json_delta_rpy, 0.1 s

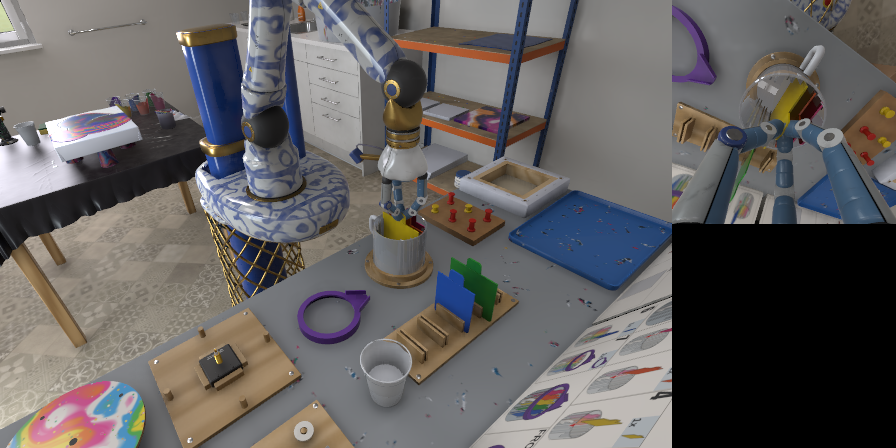R 440 67 137, 1 0 -100, 4 100 0, 0, tips 0 -8 146, 5 4 145, -5 4 146. Camera 887 -426 570, -66 49 -56, 63 77 -7

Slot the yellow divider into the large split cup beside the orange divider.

{"arm": {"position": {"x": 0.0, "y": 0.1, "z": -0.5}, "grip": 0.11, "thumb": {"thumb_x": 0.0, "thumb_y": -12.8, "thumb_z": 10.9}, "index": {"index_x": 14.7, "index_y": 9.1, "index_z": 16.9}, "middle": {"middle_x": -14.3, "middle_y": 8.4, "middle_z": 16.4}}}
